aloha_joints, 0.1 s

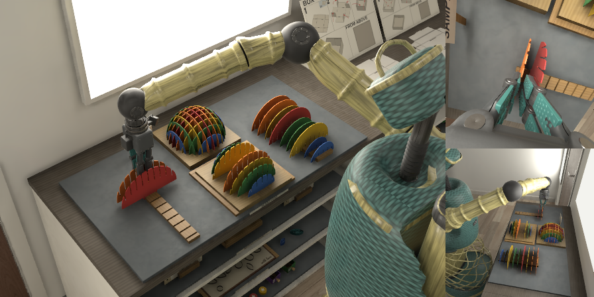R joints 118 -13 67 71 126 75 -20, 681 364 880, 0 0 -100, -100 -5 0, 10. Torso joints 451. Base. Camera -450 907 2063, 59 -44 -67, -60 -80 0
[2.057, -0.221, 1.173, 1.246, 2.207, 1.304, -0.341, 0.09, 0.451, 0.000, 0.000, 0.000]

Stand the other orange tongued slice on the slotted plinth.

[2.057, -0.221, 1.173, 1.245, 2.207, 1.304, -0.341, 0.00, 0.451, 0.000, 0.000, 0.000]
